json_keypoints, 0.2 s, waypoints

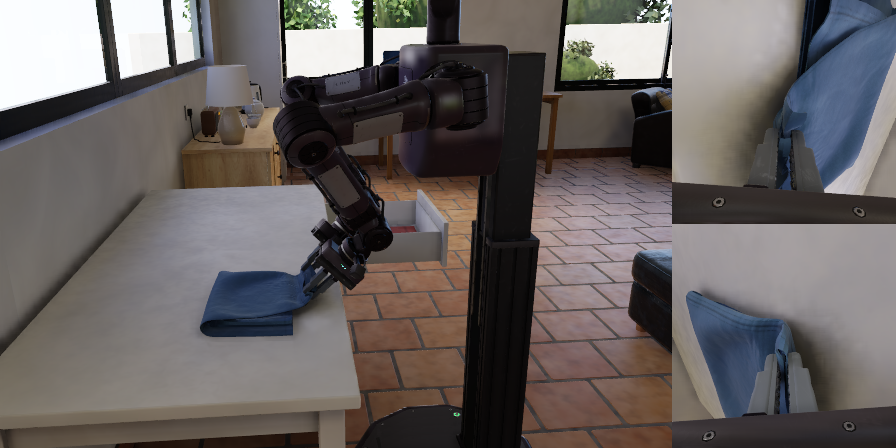R 362 -65 209, 70 14 -70, -71 0 -71, 7. L 358 69 208, 70 -13 -70, 71 0 70, 10. Base. Camera 373 1298 771, -6 -95 -31, -100 7 -2
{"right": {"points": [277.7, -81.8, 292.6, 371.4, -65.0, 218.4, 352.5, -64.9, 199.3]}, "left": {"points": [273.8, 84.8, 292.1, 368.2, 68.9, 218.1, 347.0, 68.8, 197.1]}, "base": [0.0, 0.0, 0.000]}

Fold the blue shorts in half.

{"right": {"points": [280.3, -81.4, 294.6, 376.2, -64.6, 222.5, 353.0, -64.5, 199.2]}, "left": {"points": [276.4, 85.4, 294.0, 370.5, 68.9, 219.8, 349.6, 68.9, 199.1]}}
